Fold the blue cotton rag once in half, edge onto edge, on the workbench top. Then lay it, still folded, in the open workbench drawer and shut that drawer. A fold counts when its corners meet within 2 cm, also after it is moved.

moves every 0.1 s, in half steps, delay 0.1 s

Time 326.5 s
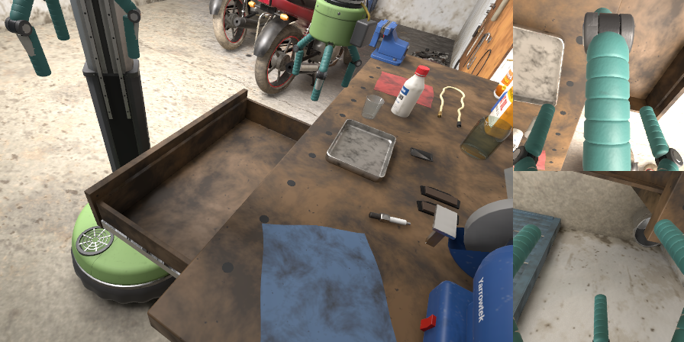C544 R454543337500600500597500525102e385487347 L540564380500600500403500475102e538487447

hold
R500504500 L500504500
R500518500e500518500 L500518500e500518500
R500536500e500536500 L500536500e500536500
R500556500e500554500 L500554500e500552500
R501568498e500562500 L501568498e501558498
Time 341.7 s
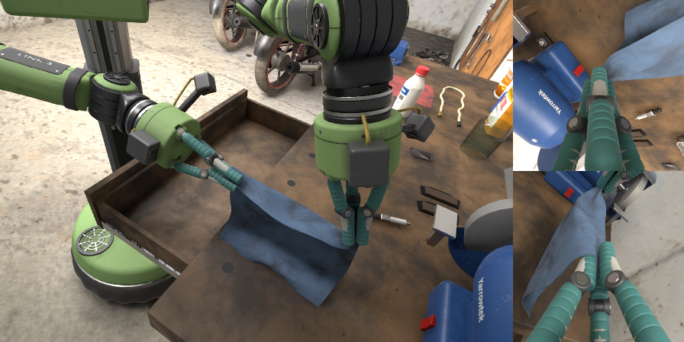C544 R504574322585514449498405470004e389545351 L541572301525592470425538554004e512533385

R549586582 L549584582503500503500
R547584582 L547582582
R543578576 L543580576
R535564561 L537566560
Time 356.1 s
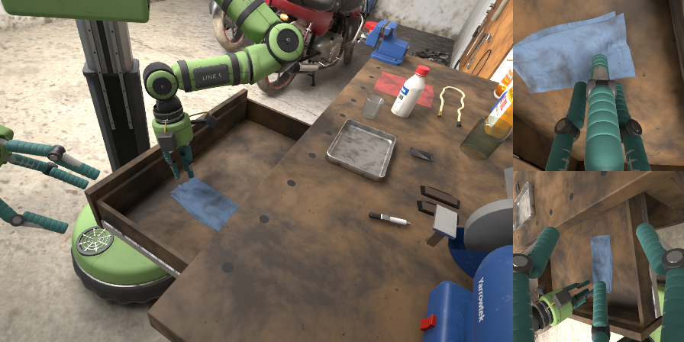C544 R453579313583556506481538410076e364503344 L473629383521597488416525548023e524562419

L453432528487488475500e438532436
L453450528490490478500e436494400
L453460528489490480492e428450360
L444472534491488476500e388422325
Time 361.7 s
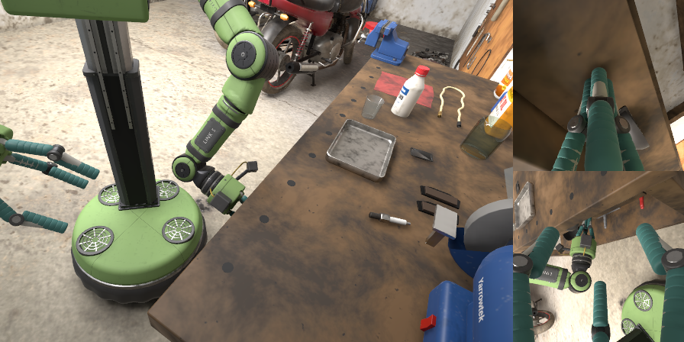C544 R453579313583556506481538410076e364503344 L526640352585532457471595515002e508561395

L516498489e510504513
L521498487e510504513
L524498484e510504513
L503502499500500500500e499498497
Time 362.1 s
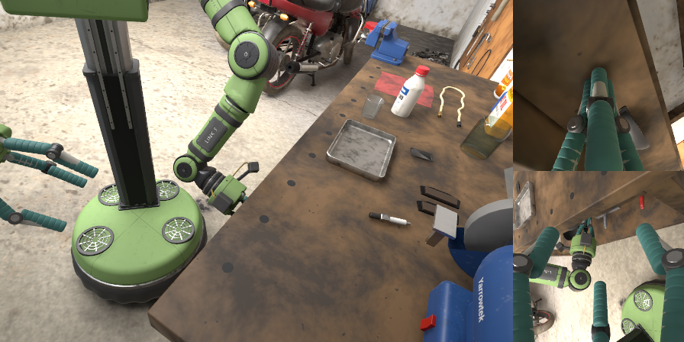C544 R453579314583555506481538410076e364503344 L527640352585532457471595515002e509562397

hold
hold
hold
L503500499
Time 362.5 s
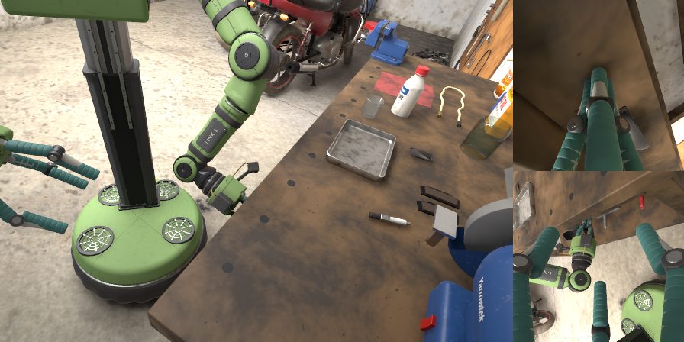C544 R453579313583556506481538410076e364503344 L527640352585532457472595515002e509562397

hold
L497498501
L483498510e500510509
L459496524498500499514e500522520
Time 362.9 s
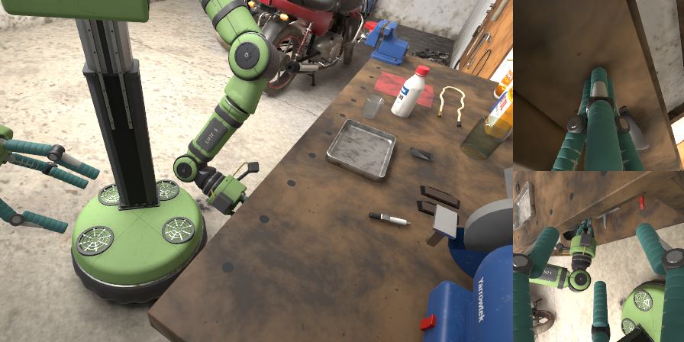C544 R453579313583556506481538410076e364503344 L527640352584532457471595515002e509561397

L426496544e494536528
L400490559498500499540e485540524
L387484569500500500539e475538513
L389480565500500500540e465526491
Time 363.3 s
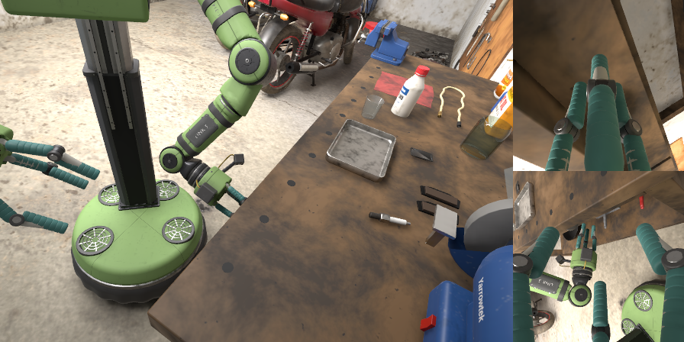C544 R453579313583556506481538410076e364503344 L515639359585532457471595514037e508566400

L407484553500500500520e445500452
L436488537e434476426
L468490519e446470433
L490492509
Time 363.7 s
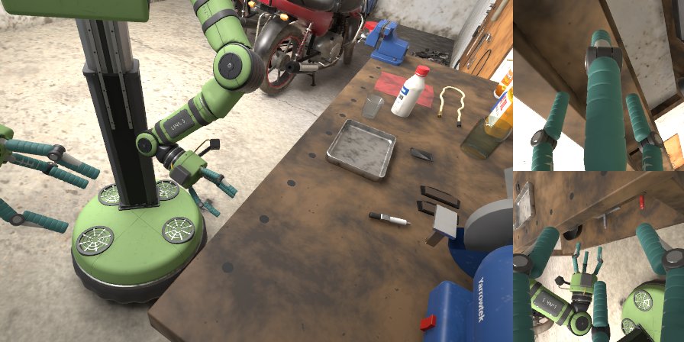C544 R453579314583556506481538410076e364503344 L501636367584533457471594515070e502567395

L501496503501498498500
hold
hold
hold
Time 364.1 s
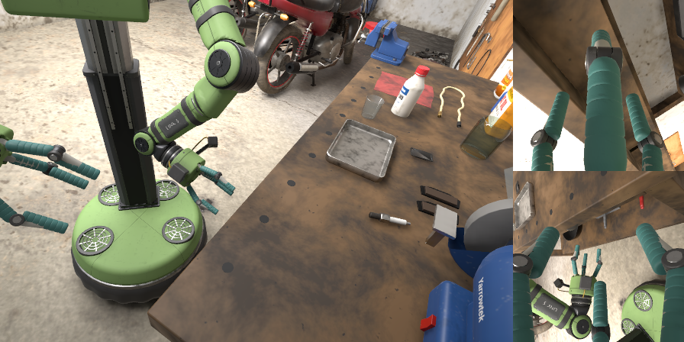C544 R453579314583556506481538410076e364503344 L500636368585532457471595515070e498565390

L498500499
hold
hold
hold
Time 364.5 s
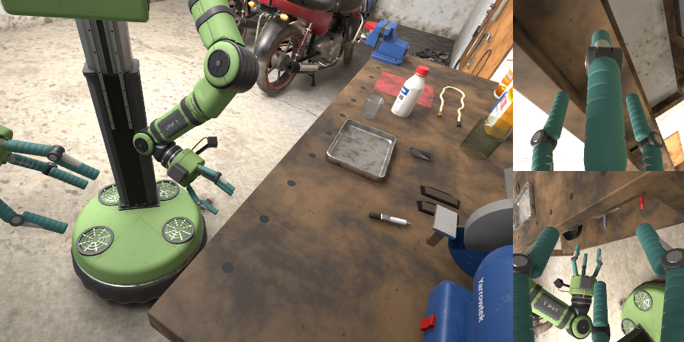C544 R453579313583556506481538410076e364503344 L500636368585532457472595515070e498565390

hold
hold
hold
hold
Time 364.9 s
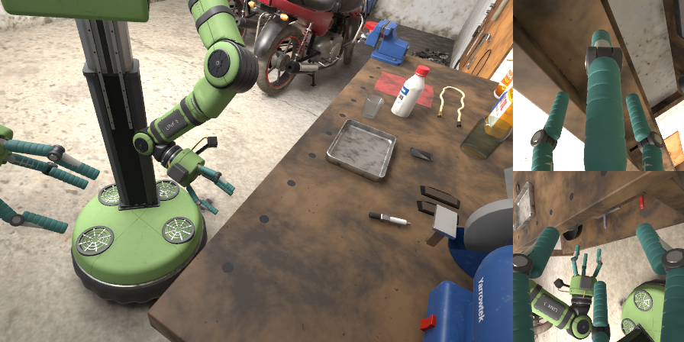C544 R453579313583556506481538410076e364503344 L500636368585532457472595515070e498565390

hold
hold
hold
hold
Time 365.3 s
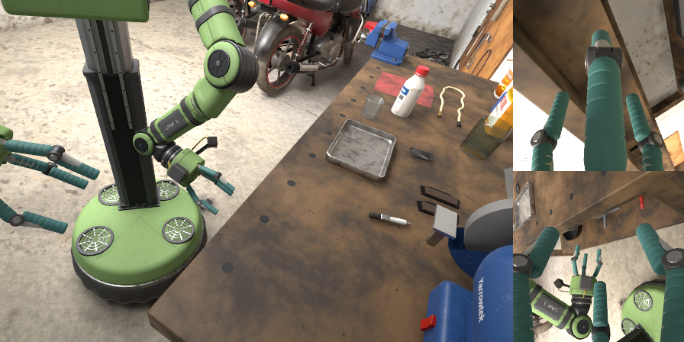C544 R453579313583556506481538410076e364503344 L500636368585532457472595515070e498565390

done
